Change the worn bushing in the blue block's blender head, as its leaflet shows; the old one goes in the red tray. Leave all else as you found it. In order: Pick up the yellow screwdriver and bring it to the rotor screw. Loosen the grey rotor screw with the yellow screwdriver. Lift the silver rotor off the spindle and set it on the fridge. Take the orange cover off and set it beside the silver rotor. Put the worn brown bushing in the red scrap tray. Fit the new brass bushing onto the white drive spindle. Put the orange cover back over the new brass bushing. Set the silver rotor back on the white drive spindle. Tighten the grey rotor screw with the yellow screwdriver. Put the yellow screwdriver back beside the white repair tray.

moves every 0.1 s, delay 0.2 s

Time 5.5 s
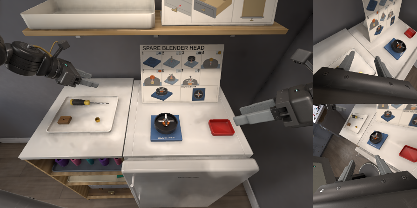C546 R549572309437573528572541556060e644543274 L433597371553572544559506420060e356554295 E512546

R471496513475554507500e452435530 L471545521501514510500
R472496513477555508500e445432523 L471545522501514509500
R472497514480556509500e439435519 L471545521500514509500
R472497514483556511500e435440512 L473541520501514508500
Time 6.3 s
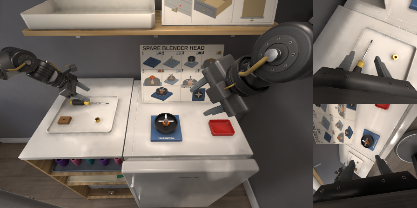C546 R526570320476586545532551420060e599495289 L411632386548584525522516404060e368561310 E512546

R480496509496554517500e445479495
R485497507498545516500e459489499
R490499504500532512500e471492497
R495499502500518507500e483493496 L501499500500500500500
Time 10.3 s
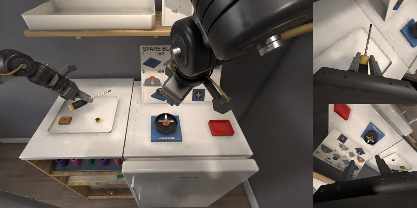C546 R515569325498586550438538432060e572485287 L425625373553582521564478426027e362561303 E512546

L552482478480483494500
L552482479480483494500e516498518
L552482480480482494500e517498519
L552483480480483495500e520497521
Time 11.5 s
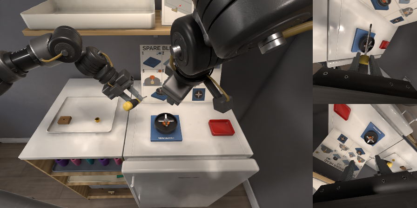C546 R515569325498586550438538431060e572484286 L487603349562578495577440521027e388558328 E512546

L550483480478484500500
L546484482479484501500
L538486485481485501500
L529489489485488501500
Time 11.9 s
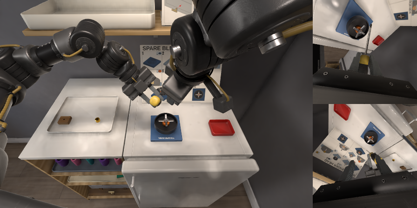C546 R515569325498586550438538432060e572484286 L506597342564575486569451554027e404557335 E512546

L517494493490492501500
L507497496
hold
hold
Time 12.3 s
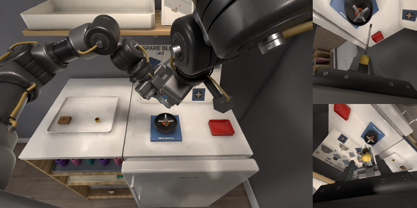C546 R515569325498586550438538432060e572484286 L515594339565574482562462568027e411557338 E512546

hold
R500508504
R499516508
R499524513
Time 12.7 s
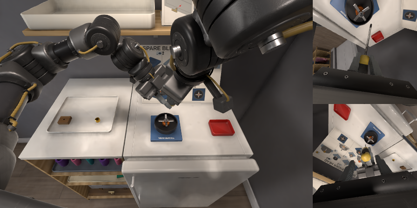C546 R515569326498586550438538432060e572485287 L515594339565574483562461568027e411557338 E512546

R499526515 L500500501
R499528515
R499526513
R499522511
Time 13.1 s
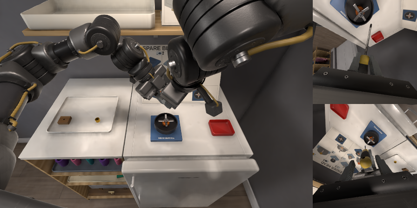C546 R515579331498586550438538431060e570492294 L515594339565574483562461568027e411557338 E512546

R499516508
R500509505
hold
hold
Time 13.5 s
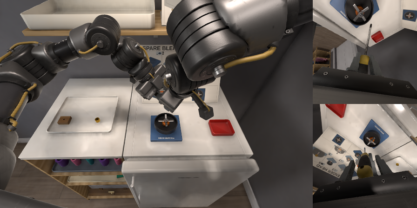C546 R514586335498586550438538431060e569497298 L515594339565574483562461568027e411557338 E512546

R500499499
hold
hold
R500500500500501499460
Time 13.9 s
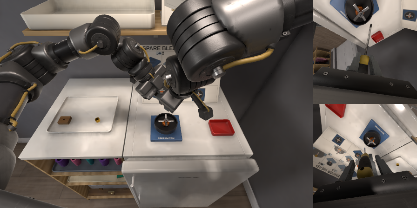C546 R514586335498586550438538432060e569498298 L515594339565574483562461568027e411557338 E512546

R500500500500501499460
R500500500500500500460
R500500499500500500460e500497498
R500500499500500500465
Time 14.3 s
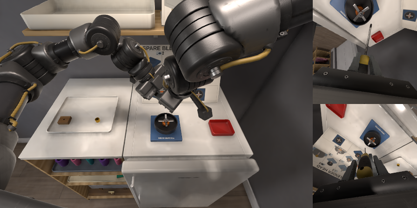C546 R514586335499586550438539432035e568497298 L515594339565574483562461568027e411557338 E512546

hold
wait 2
L500500500500499500524
hold
hold
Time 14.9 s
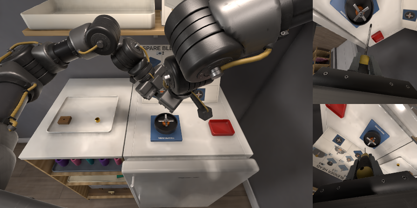C546 R514586335499586550438539432033e568497298 L515594339565574483562461568027e411557338 E512546

hold
hold
hold
L495497503504505499500
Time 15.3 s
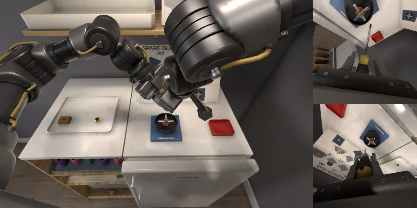C546 R514587335499586550438539432033e568497298 L515594339565574483561461569051e411557338 E512546

L486492509511512497500
L474494512522521495500
L464504511534528494500e464492488
Re501500500 L458518508543533496500
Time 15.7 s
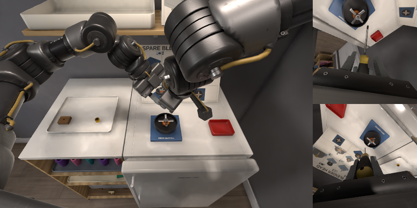C546 R514587335499586550438539432033e567497298 L509592342565574484569450552051e406555336 E512546

L454529505548533498500
R500501501498499500500 L453537502550532501500
R499500506495497499500 L452536503551532504500
R498504509490494497500 L454536502549532508500e456514468
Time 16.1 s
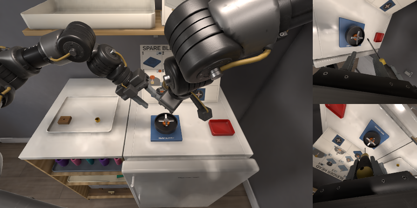C546 R514586335499587550438538431033e568497298 L492602344564577503576437481051e389558328 E512546

R497506512487491495500 L457534502548532511500
R497506513485489495500 L463529501543530512500
R496507513485489496500 L472521500533524512500
R496506513485489497500 L482512501521515509500
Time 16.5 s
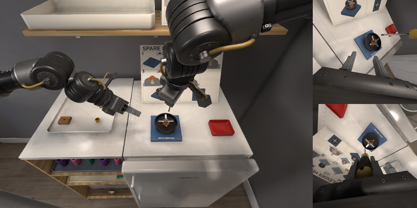C546 R513589339499594535448529420033e569501301 L475616345560575526559480422051e373565315 E512546

R497506513485488497500 L493506501510507504500
R498505513486488497500 L499502500
R497505513486488498500
R497504510488490499500
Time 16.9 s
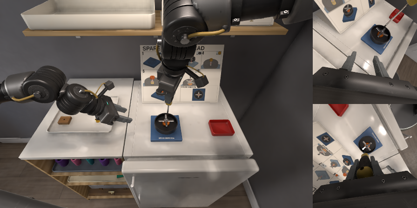C546 R512591344500599514463513408033e563505303 L471619345558574533549500413051e369567311 E512546

R497503508491492499500
R499501505495494500500
R500500502498497500500
hold
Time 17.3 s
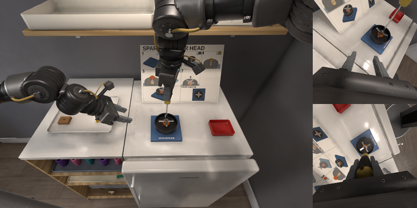C546 R511593348500600501475501403033e556508304 L471619345559574532549500413051e369567311 E512546

hold
hold
R500501500500501500500
R501502501500502500500
R502503501
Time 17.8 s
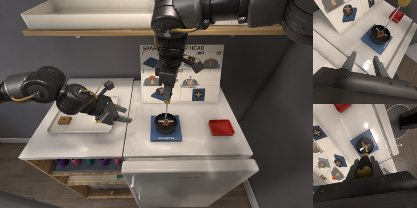C546 R511593348500600500475500403033e555509305 L471619345559574532549500413051e369567311 E512546

R501504500
R500505499
R500504499
R500503500
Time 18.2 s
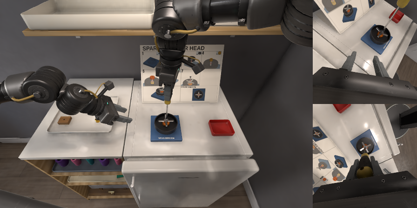C546 R511594348500600500474500404033e555510305 L471619345559574532549500413051e369567311 E512546

hold
hold
hold
R501502500500477500500e497494496
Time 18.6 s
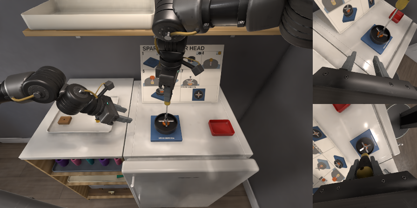C546 R511595348500600500474500404033e556510306 L471619345559574532549500413051e369567311 E512546

R500502500500454500500
R500502500500440500500
R500502500500439500500
R500502500500438500500
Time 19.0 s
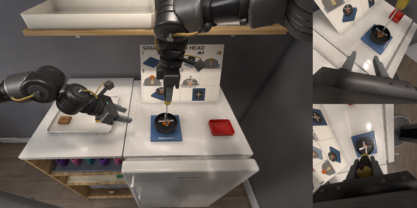C546 R511595348500600500521500402033e554507304 L471618345559574532549500413051e369567311 E512546

R500502500500438499500e494493495
R500502499500439499500e497498498
R500502499500439499500e499500500
R500502500500438500500e500501500
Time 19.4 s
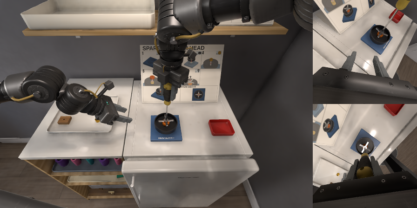C546 R511595348500600500587500451033e553504302 L471619345559574532549500413051e369567311 E512546

R501502500500439500500e500500500
R501502500500438500500e500500500
R500502499500438500500e500501501
R500502500500438500500e499501501
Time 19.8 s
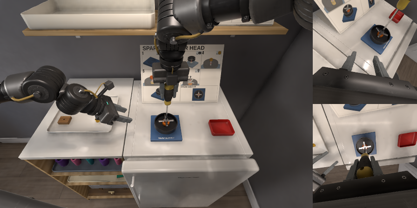C546 R511595348500600500595500531033e553504301 L471619345559574532549500413051e369567311 E512546

R500502499500439500500e500501501
R501502499500438500500e500501501
R501502499500439500500e499501500
R501502500500439500500e499500500
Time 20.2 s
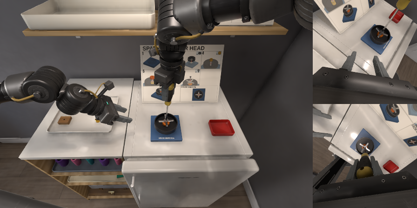C546 R511595348500600500541500591033e553504301 L471619345559574532549500413051e369567311 E512546

R500502500500443500500e499501501
R500502500500461499500
hold
hold
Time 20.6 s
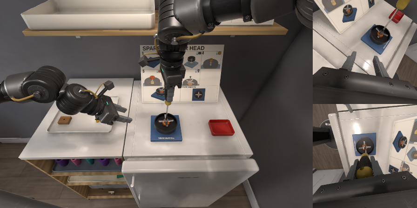C546 R511595348500600500470500595033e552503301 L471619345559574532549500413051e369567311 E512546

R501502500500500500500
hold
hold
R500498500
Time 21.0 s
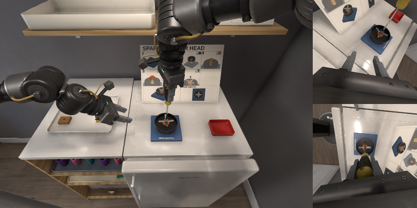C546 R511595348500600500467500594033e552503301 L471619345559574532549500413051e369567311 E512546

R500496500500504500500
R500495500500524500500
R500497500500547500500
R500499500500562500500
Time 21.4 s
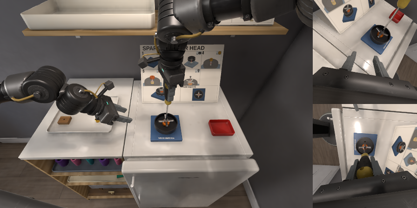C546 R511594348500600500478500597033e553503301 L471619345559574532549499413051e369567311 E512546

R500500500500564500500
R500500500500564500500
R500500500500564500500
R500499500500565500500e502510506
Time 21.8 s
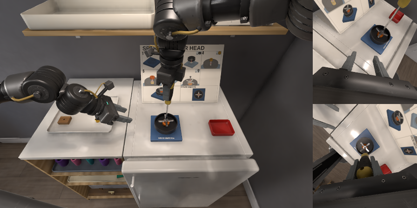C546 R511593348500600500559500581033e555508304 L471619345559574532549500413051e369567311 E512546

R501499500500565500500e500503502
R501499500500565500500e499500500
R500500499500565500500e499501500
R500500500500565500500e499501500
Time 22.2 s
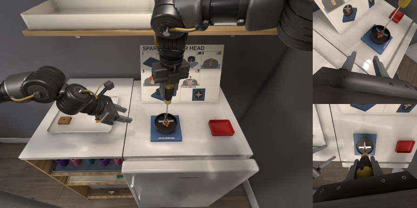C546 R511593348500600500600500506033e556511306 L471619345559574532549500413051e369567311 E512546

R500500500500565500500e499499499
R501500500500564500500e500499500
R500499499500565500500e501501501
R501499499500565500500e501500500
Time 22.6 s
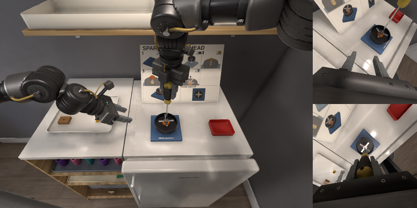C546 R511593348500600500568500426033e556511306 L471618345559574532549500413051e369567311 E512546

R501500500500565500500e500499499
R501500500500565500500e500499499
R500499500500565500500e501501500
R500499499500565500500e501500500
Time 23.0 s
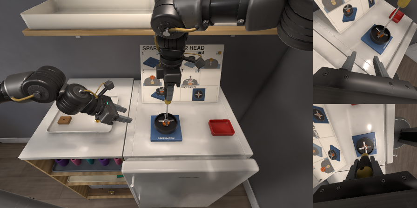C546 R511593348500600500486500401033e556511306 L471619345559574532549500413051e369567311 E512546

R500500499500564500500e500499499
R500501499500565500500
R500502499500561501500
R501504500500540501500
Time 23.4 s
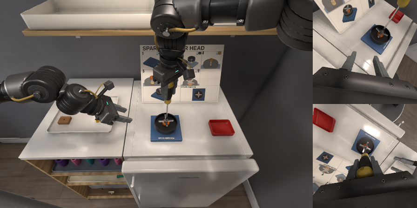C546 R511593348501600500414501449033e556512306 L471619345559574532549500413051e369567311 E512546

R501505500500514500500
R500504500500479500500
R500502500500453499500
R500502500500437499500e494486493
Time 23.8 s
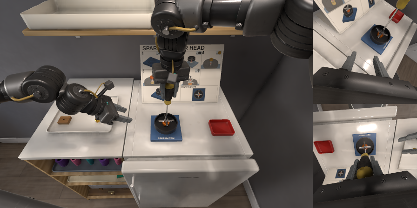C546 R511594348499600500404499472033e558515308 L471618345559574532549500413051e369567311 E512546

R500502500500434499500
R500502500500433500500
R501502500500435500500e493486491
R500502500500435500500
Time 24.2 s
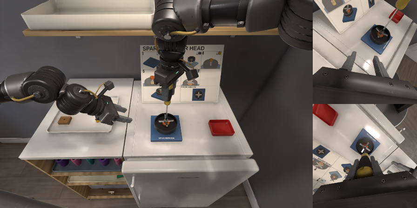C546 R511595348500600500459500409033e556510305 L471619345559574532549500413051e369567311 E512546

R500502500500434500500
R500502500500434499500
R500502500500433500500e497496497
R500502499500435500500e500499500
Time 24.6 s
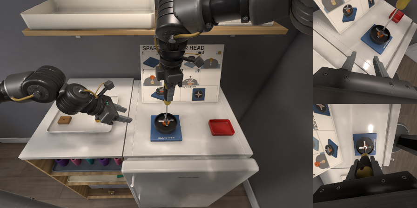C546 R511594348500600500544500410033e553504302 L471618345559574532549500413051e369567311 E512546

R500502499500434500500e500501501
R500502500500434500500e499500500
R500502499500434500500e500501500
R500502499500434500500e500500500
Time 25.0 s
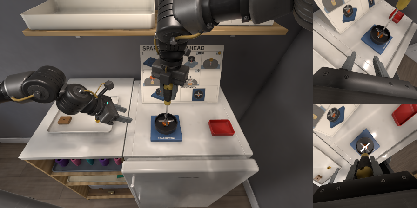C546 R510594348500600500597500477033e552504301 L471619345559574532549500413051e369567311 E512546

R500502499500433500500e500501501
R501502500500434500500e500502502
R501502500500434500500e500500500
R501502500500434500500e499500500
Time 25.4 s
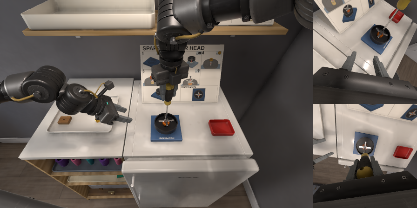C546 R511594348500600500579500561033e552504301 L471619345559574532549500413051e369567311 E512546

R500502499500435500500e499500500
R500502499500434500500e500501501
R501502500500438500500e499500500
R501502500500459500500
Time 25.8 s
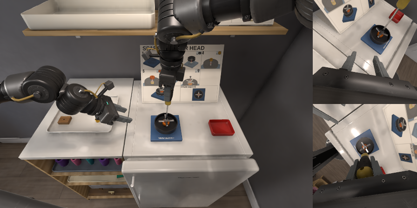C546 R511594348500600500503500600033e552503301 L471619345559574532549500413051e369567311 E512546

R501502500500482500500
hold
R500502500
hold
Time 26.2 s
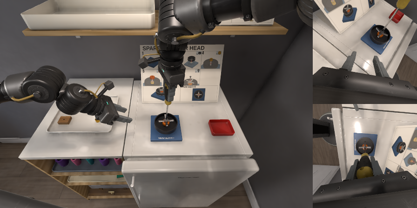C546 R511594348500600500468500595033e552503301 L471619345559574532549500413051e369567311 E512546

R500500500
R500497500500499500500
R500495500500512500500
R500495500500536500500
R500498499500556500500
R500500500500563500500
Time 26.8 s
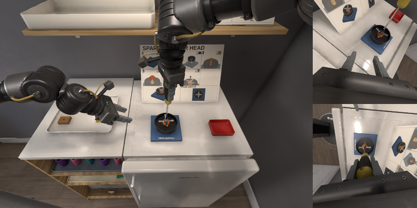C546 R511593348500600500478500598033e553503301 L471619345559574532549499413051e369567311 E512546

R501500500500565500500
R501500500500565500500
R500500500500565500500
R500500500499564500500e500509505
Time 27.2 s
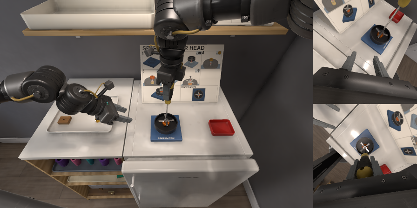C546 R511593348500600500559500580033e556509305 L471619345559574532549500413051e369567311 E512546

R500500500499564500500e498502501
R500499500500565499500e499498498
R500499499500564499500e499500500
R500499499500566500500e501500500
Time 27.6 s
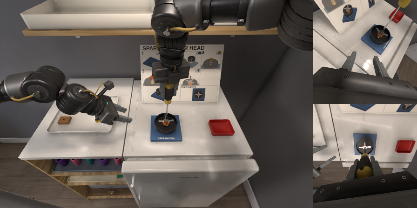C546 R511593348500600500600500506033e556511306 L471619345559574532549500413051e369567311 E512546

R501500500500565500500e501500500
R501500500500565500500e500499499
R501500500500565500500e500500500
R500500499500565500500e500501500
